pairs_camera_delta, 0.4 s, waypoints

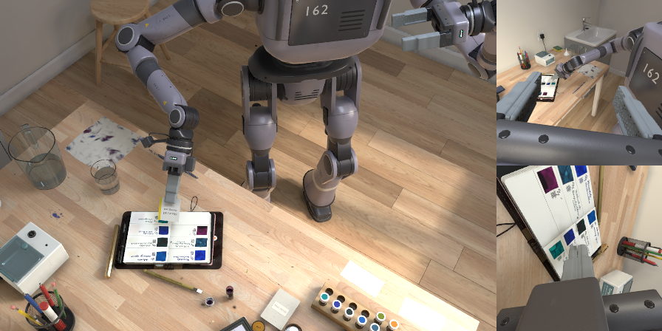R -198 84 1249, -17 98 9, -5 9 -99, 0. L 332 -288 1049, -98 14 15, 1 -69 72, 94. Camera 1137, 1 -61 -79

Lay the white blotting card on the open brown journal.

R: position x=-70 y=+3 z=-9 rotation rx=+3.1 ry=-3.4 rz=-6.2 | L: position x=+0 y=+0 z=+0
